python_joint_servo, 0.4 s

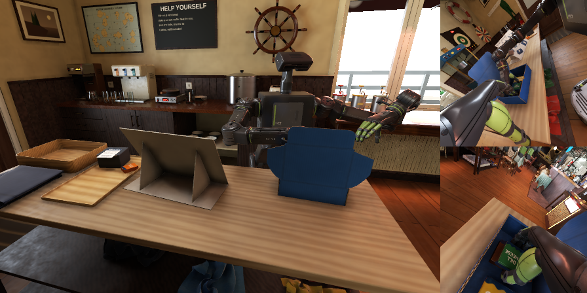R joints 78 20 -78 86 89 -61 -9, 486 53 46, -8 3 -100, 30 95 0, 63, tips 16 8 125, 21 85 126, 4 85 125, -13 85 121, -27 86 110. L joints 50 68 -20 107 118 -87 -37, 393 271 190, 5 -20 -98, -24 95 -21, 96, tips 15 12 123, 21 -106 124, 4 -107 125, -13 -107 121, -28 -104 102. Torso joints 326. Base. Camera 1318 -352 518, -93 -1 -36, -1 100 -1
right.servo_j([1.366, 0.354, -1.354, 1.506, 1.549, -1.072, -0.158])
right.gripper.move(0.063)
right.move_thumb(0.016, 0.008, 0.125)
right.move_index(0.021, 0.085, 0.126)
right.move_middle(0.004, 0.085, 0.125)
right.move_ring(-0.013, 0.085, 0.121)
right.move_little(-0.027, 0.086, 0.110)
left.servo_j([0.871, 1.183, -0.346, 1.873, 2.058, -1.521, -0.652])
left.gripper.move(0.096)
left.move_thumb(0.015, 0.012, 0.123)
left.move_index(0.021, -0.106, 0.124)
left.move_middle(0.004, -0.107, 0.125)
left.move_ring(-0.013, -0.107, 0.121)
left.move_little(-0.028, -0.104, 0.102)
torso.move(0.326)
base.move(0.000, 0.000, 0.000)

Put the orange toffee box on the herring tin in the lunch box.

right.servo_j([1.390, 0.353, -1.339, 1.507, 1.565, -1.096, -0.150])
right.gripper.move(0.064)
right.move_thumb(0.015, 0.006, 0.125)
right.move_index(0.021, 0.087, 0.126)
right.move_middle(0.004, 0.087, 0.125)
right.move_ring(-0.013, 0.087, 0.121)
right.move_little(-0.027, 0.090, 0.109)
left.move_thumb(0.015, 0.013, 0.123)
